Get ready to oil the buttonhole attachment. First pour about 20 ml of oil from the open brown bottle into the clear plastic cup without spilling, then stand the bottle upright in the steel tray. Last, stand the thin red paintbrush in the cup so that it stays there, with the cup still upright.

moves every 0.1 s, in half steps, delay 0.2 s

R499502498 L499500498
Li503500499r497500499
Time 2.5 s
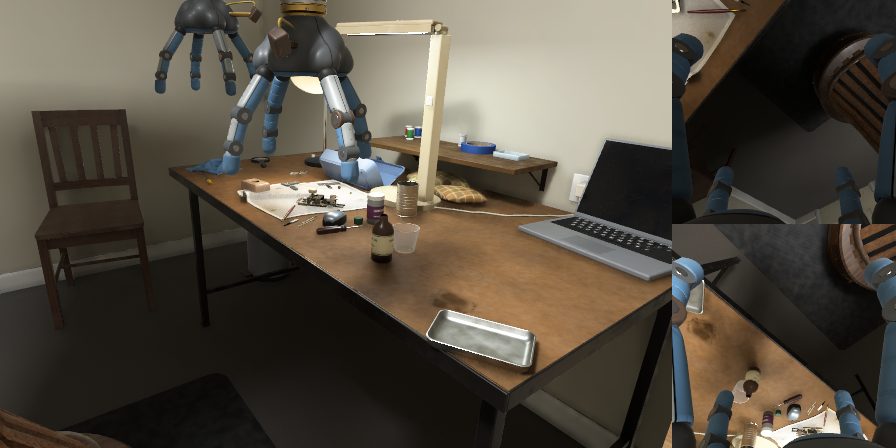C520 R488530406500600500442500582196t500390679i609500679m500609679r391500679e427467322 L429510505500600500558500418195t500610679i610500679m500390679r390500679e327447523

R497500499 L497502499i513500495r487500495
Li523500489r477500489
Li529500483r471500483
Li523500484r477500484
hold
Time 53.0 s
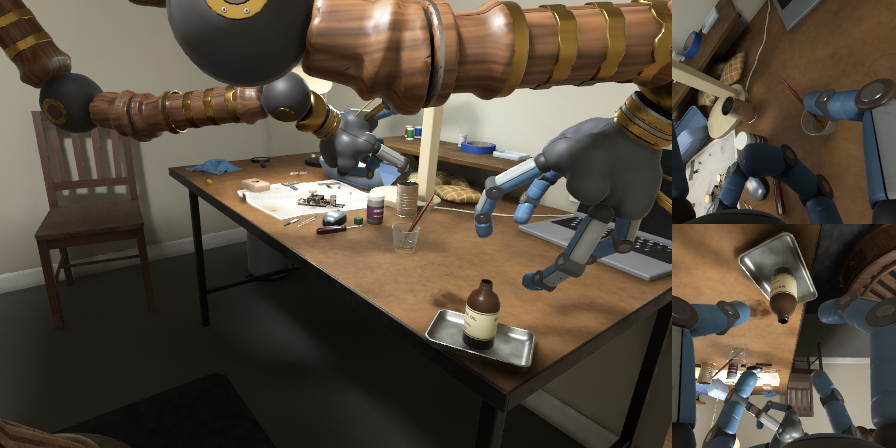C520 R563553382469586541407464506100t500440679i560500679m500560679r440500679e481490342 L528548474570551550558499419077t500542677i645500658m500445679r526500613e376518460

hold
hold
hold
hold
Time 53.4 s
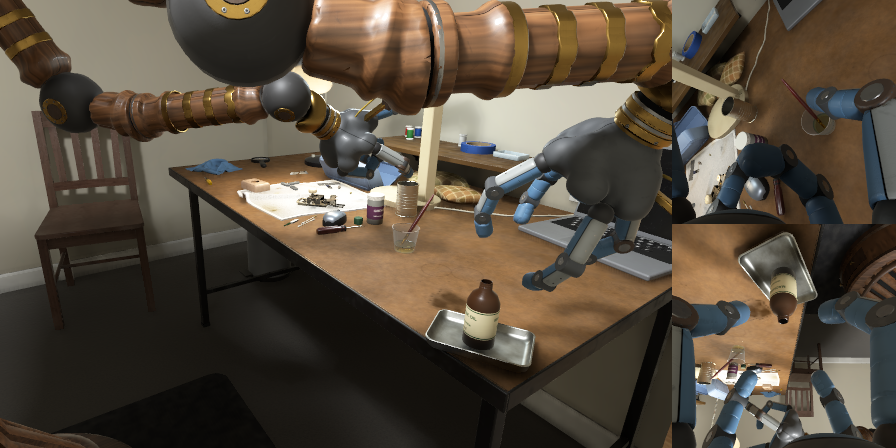C520 R563553382469586541407464506100t500440679i560500679m500560679r440500679e481490342 L528548474570551550558499419080t500545679i645500658m500445679r526500613e376518460

hold
hold
hold
hold
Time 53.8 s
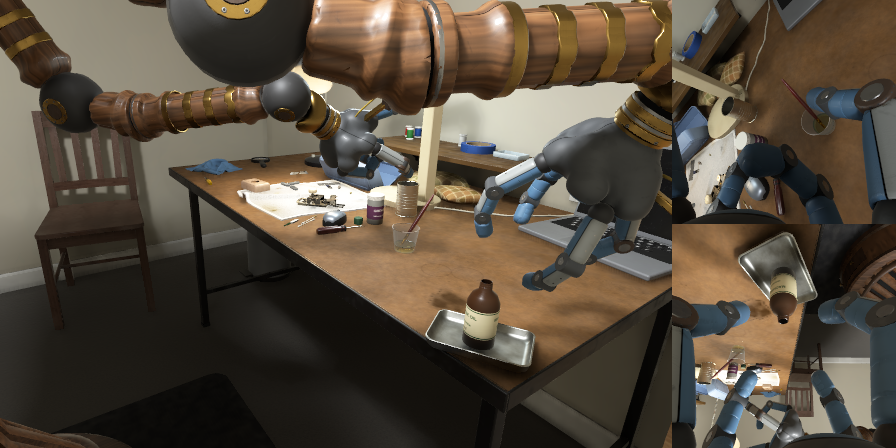C520 R563553382469586541407464506100t500440679i560500679m500560679r440500679e481490342 L528548474570551550558499419080t500545679i645500658m500445679r526500613e376518460

hold
hold
hold
hold
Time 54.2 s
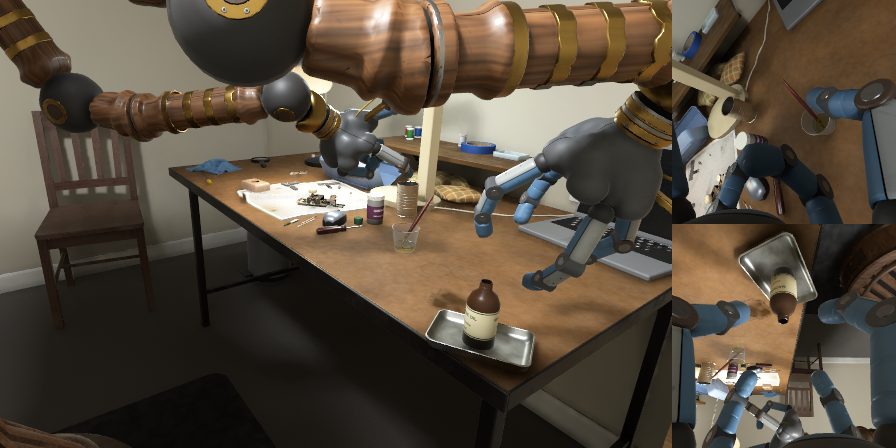C520 R563553382469586541407464506100t500440679i560500679m500560679r440500679e481490342 L528548474570551550558499419080t500545679i645500658m500445679r526500613e376518460

done
